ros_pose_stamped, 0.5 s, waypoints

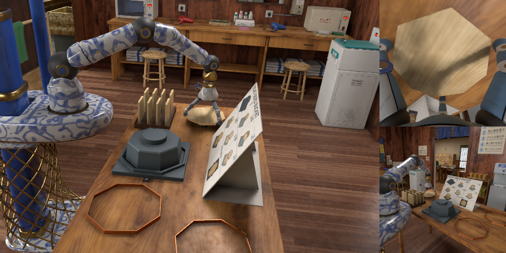R 646 127 30, 0 0 -100, 100 1 0, 142, tips 0 -99 135, 86 50 136, -86 50 136. Base. Camera 451 -1262 684, 8 89 -45, 100 -6 5
pose: {position: {x: 0.6462, y: 0.1274, z: 0.0298}, orientation: {x: -0.702, y: -0.712, z: 0.000, w: 0.002}}
gripper: {position: 0.1421}
thumb: {thumb_x: 0.0000, thumb_y: -0.0994, thumb_z: 0.1352}
index: {index_x: 0.0862, index_y: 0.0496, index_z: 0.1356}
middle: {middle_x: -0.0862, middle_y: 0.0496, middle_z: 0.1356}
base: {forward: 0.0000, left: 0.0000, turn_left: 0.000}

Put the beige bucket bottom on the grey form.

pose: {position: {x: 0.6459, y: 0.1277, z: 0.0251}, orientation: {x: -0.702, y: -0.712, z: -0.001, w: 0.001}}
thumb: {thumb_x: 0.0000, thumb_y: -0.0747, thumb_z: 0.1459}
index: {index_x: 0.0518, index_y: 0.0298, index_z: 0.1493}
middle: {middle_x: -0.0519, middle_y: 0.0294, middle_z: 0.1498}
base: {forward: -0.0001, left: 0.0000, turn_left: 0.000}
